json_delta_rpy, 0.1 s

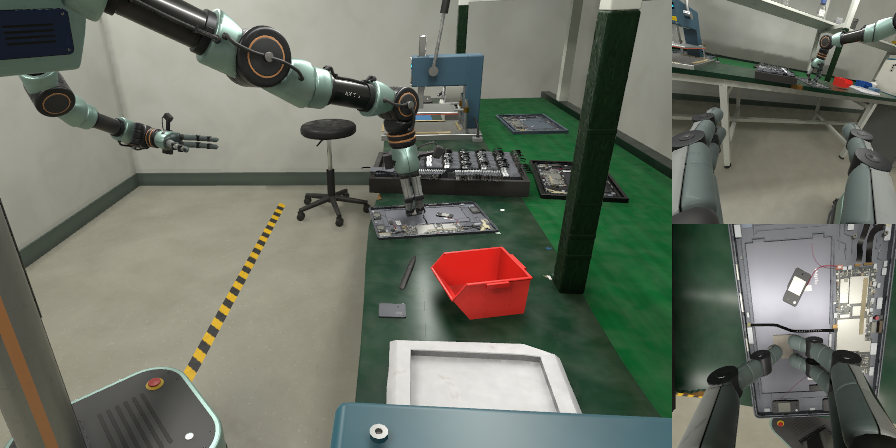R 671 -347 771, 14 -10 -99, -59 -81 0, 6, tips 0 -10 145, 12 12 146, -12 13 146. L 480 348 821, 51 -86 -9, -85 -51 14, 126, tips 0 75 145, 12 -74 147, -12 -74 147. Camera -78 -1029 1191, 56 72 -41, 78 -63 -4

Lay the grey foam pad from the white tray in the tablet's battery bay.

{"right": {"grip": 0.06, "thumb": {"thumb_x": 0.0, "thumb_y": -6.0, "thumb_z": 1.0}, "index": {"index_x": 0.0, "index_y": 4.5, "index_z": 1.4}, "middle": {"middle_x": 0.0, "middle_y": 3.0, "middle_z": 1.0}}}
